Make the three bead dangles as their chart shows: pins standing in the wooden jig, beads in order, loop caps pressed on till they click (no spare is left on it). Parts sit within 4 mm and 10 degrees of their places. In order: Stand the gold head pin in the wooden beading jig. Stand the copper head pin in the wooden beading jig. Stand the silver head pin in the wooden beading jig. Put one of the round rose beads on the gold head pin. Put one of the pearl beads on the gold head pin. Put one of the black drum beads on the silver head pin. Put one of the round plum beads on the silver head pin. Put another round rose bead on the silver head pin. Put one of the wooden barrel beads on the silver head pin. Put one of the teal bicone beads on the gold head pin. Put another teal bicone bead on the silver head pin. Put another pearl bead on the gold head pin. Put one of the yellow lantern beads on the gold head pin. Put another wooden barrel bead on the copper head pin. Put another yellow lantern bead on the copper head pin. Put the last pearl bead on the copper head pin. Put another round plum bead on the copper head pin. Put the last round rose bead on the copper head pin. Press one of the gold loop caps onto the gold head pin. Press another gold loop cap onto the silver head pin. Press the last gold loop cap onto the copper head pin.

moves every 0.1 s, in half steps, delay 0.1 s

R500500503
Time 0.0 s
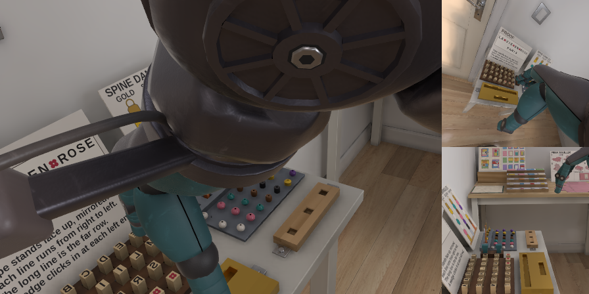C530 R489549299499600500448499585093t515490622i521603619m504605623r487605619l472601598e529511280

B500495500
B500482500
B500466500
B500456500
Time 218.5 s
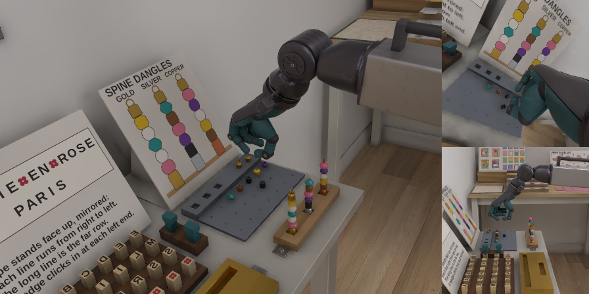C530 R503604419500600493426505567000t517534604i519562604m506536587r491532579l482532570e544557394

R476536565502496503500
R488536541
R496528518
R499514506
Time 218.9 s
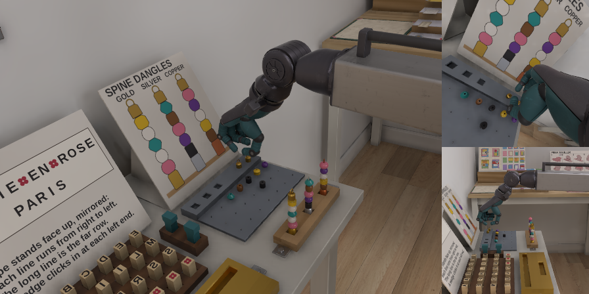C530 R498611430500600494424504565000t517534604i519562604m506536587r491532579l482532570e541563403

hold
R501500502
hold
R498504501
R496512501
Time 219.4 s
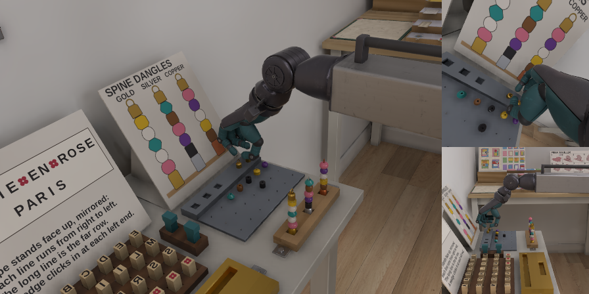C530 R498613431499600494424503565000t517534604i519562604m506536587r491532579l482532570e541563403

R496518501
R498518501
R501512502
hold
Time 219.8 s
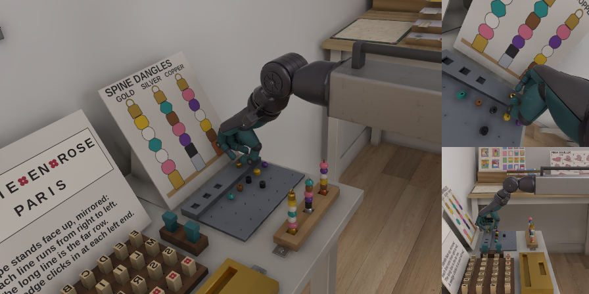C530 R497616431499600494424503565000t517534604i519562604m506536587r491532579l482532570e540566403

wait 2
Rt500503500i500497499
Rt500505500i500496499
Ri500496499
Ri501496499
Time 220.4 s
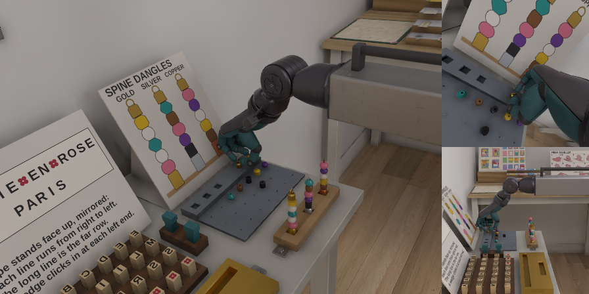C530 R497616431499600494424503565000t517537604i519559604m506536587r491532579l482532570e540567403

Ri501496499
Rt500501500i501496499
Rt500502500i500496499
Rt500503500i500500501
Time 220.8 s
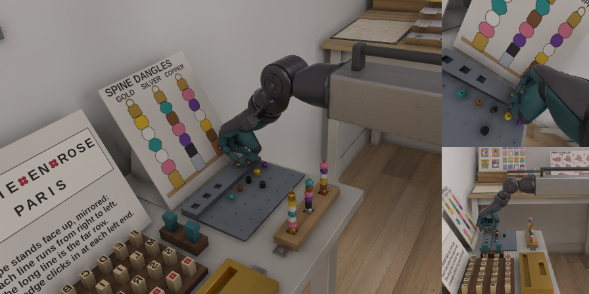C530 R497616431499600494424503565000t517540604i520555603m506536587r491532579l482532570e540567403

Rt500499500
Rt501501498i501497498m500499498r500499498l501500499
Rt501504497i501493496m500498496r500499496l501499496
Rt501506496i501492495m500498496l502499496
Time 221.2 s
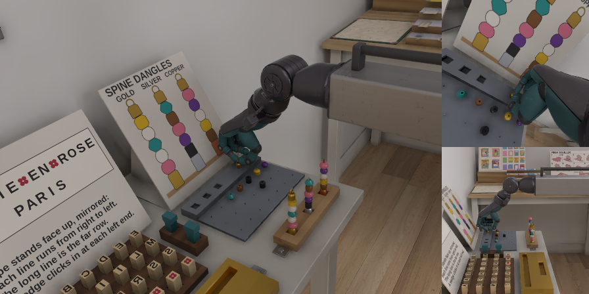C530 R497616431499600494424503565000t518540604i520554603m506536587r491531578l482532570e540567403

Ri501494496m500498496r500499496l502499496
Rt501508496i501494496m500498496r500499496l502500496
Rm500498496r500499496l501499496
Rm500499496r500499496l501499496
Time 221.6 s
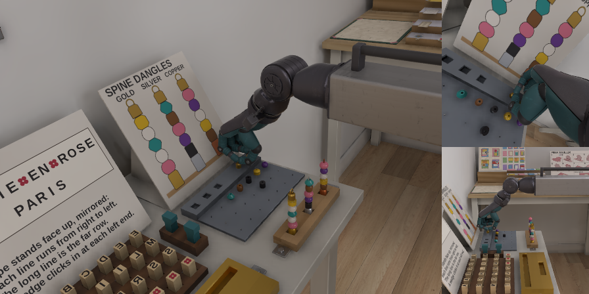C530 R497616431499600494424503565000t518540603i521552602m506533581r492530573l484531564e540567403

Rm501499496r500499496l500499496
R501496502t501506497i500495497m501499496r500499496
R501490502i500496497m500499496r500499496l500500498
R503478498t501505498i501496498m500499496r500499496l500501498
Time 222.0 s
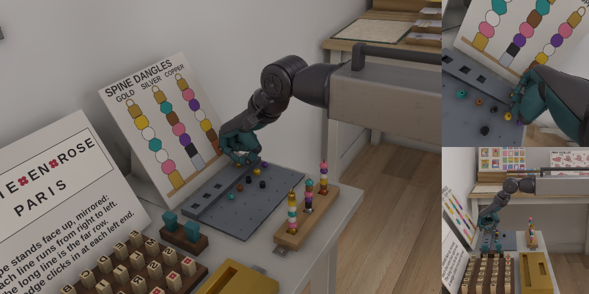C530 R497616431499600494424503565000t517541603i520552602m507532577r492529570l484530560e540566403

R506466495t501504498i501497498r500500496
R518458481499502498500m500500497
R537460460499504498500m500501498
R553464438498506497500r500501498
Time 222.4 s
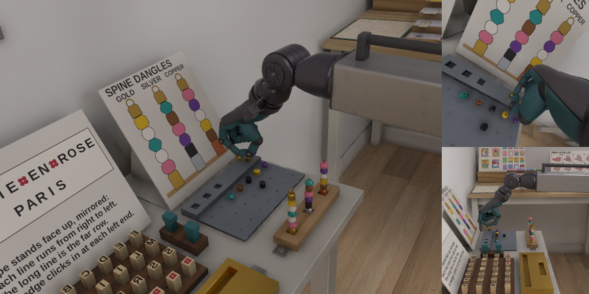C530 R500609428500600494425504566000t517540604i520552602m507531572r492528566l483531557e544559398

R565462427498508497500i500497498m500501500l501500502
R568462424499510496500m500501501
R569460422499510496500t501503498
R569464422498508494500
